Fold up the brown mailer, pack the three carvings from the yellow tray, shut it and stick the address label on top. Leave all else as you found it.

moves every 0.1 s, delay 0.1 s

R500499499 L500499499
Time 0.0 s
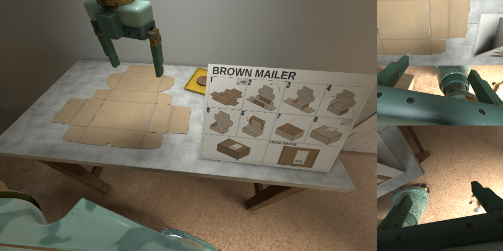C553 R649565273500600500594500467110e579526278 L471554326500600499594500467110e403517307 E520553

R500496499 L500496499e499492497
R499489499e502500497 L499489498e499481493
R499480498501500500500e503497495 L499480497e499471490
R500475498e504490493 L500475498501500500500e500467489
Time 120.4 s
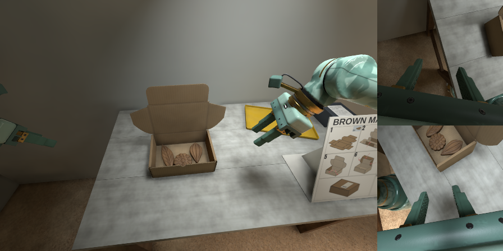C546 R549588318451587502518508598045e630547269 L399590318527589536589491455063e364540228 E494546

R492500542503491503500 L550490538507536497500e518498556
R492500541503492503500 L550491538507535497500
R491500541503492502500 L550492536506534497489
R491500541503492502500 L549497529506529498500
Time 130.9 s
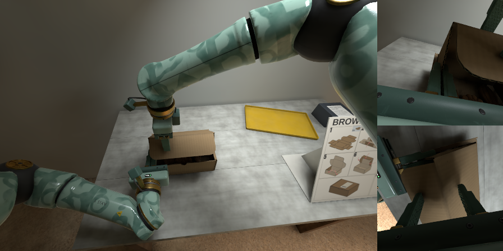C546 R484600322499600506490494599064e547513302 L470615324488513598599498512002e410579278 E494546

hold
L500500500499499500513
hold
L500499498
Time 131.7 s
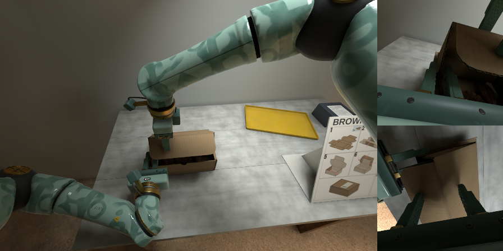C546 R484599322499600507490493599064e548512302 L470614319489514598599498512015e408583275 E494546

L487497484498501500500e480505482
L472498494494502497500e465487483
L462499508488505492500e450463485
L461499521482508488497e445439488
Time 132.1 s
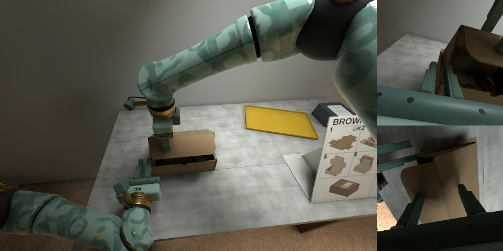C546 R484599322499600507490493599064e548512302 L464613312491519598599497510015e399584267 E494546

L472503529477510486500e457431493
L486507534474511485497e472437497
L494509537472511485500e485447500
L497510538471512484500e493458501
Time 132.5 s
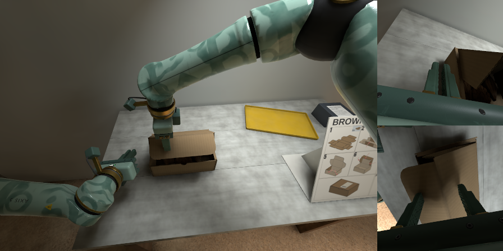C546 R484599322499600507490493599064e548512302 L452615324511548587598479500008e381559264 E494546

L498505533476510485500e498475502
L500499519488506491500e498498498
L501498506496502497500e496516492
R500500500 L500500500e496523489
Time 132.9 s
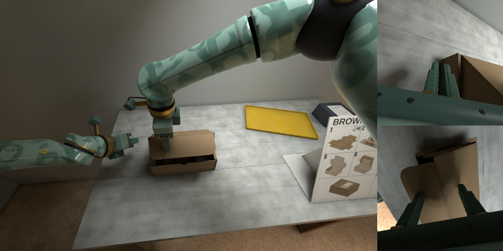C546 R484599322499600507490493599064e548512301 L451617337532568565592460496008e379548263 E494546

L499501499e497525488
Le498525488
Le499525488
Le501525489
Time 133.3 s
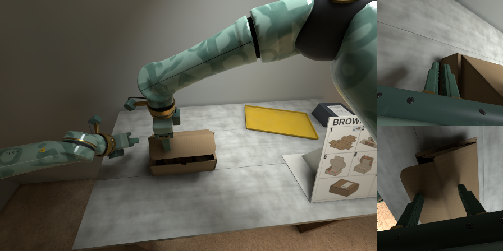C546 R484599322499600507490493599064e548512302 L451617337533569565591460497008e377559259 E494546

Le502525489
L500500499e504526488
Le506527488
Le507527489
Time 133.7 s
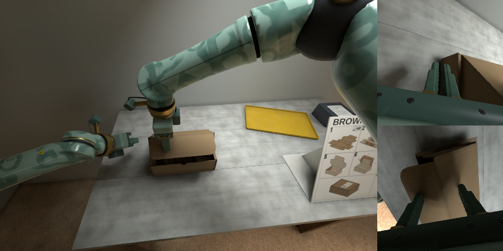C546 R484599322499600507490493599064e548512301 L451617337533569565591459497008e378570254 E494546

L500500501500500501503e509527490
L499504511492503496503e510513504
L498507525481507489495e512494525
L498506535475510485489e521491539
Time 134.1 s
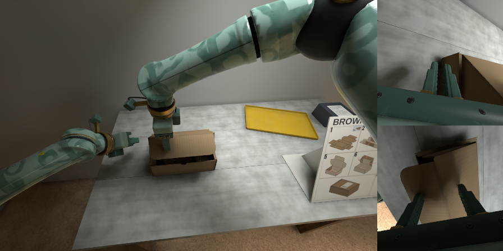C546 R484599322499600507490493599064e548512302 L451618339536571561590457497011e382579252 E494546

L506506533475510485500e533496544
L516508527477510485500
L528511519481508488500
L540515512485506490500
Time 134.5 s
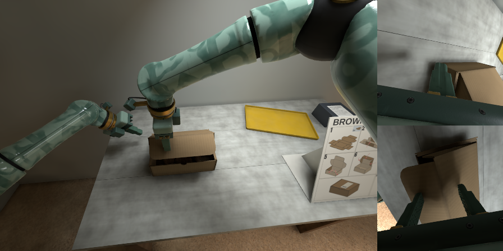C546 R484599322499600507490493599064e548512301 L453622353559576526579438503000e396577270 E494546

L545518505488505493500
L543517501490503495500
L533514496493502497500
L519508490
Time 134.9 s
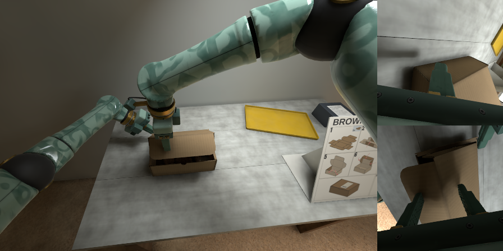C546 R484599322499600507490493599064e548512301 L472629356570571506571430509000e417577283 E494546

R500503501501500500500 L508503489
R500507503502500500500 L502501493
R500510505503500500495
R500511506504500501500e496500499
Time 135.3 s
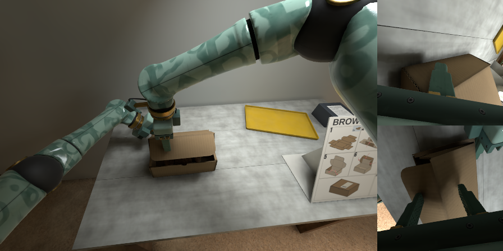C546 R484601323499600508490492599064e548513302 L477631353570571504570430511000e418580282 E494546

R500509504504500501500e497499499 L500500498
hold
R500502501
hold
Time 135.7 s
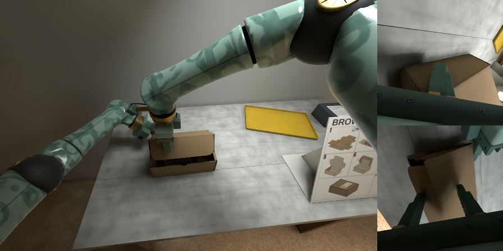C546 R484604324498599511490488599060e546514302 L477631353570571504570430511000e418580282 E494546

hold
hold
hold
R500506502504500500497
R499511503506499500500
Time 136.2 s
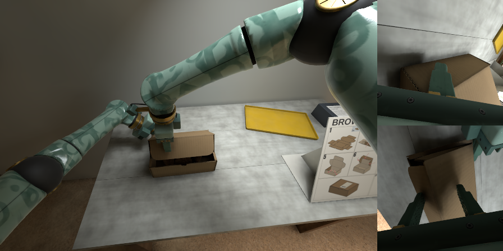C546 R484604324498599511490489599060e546514302 L477631353570571504570430511000e418580282 E494546

R500513502506499500500
R500514500506499500505
R500514499506500501500
R500513498506500501512e497505501
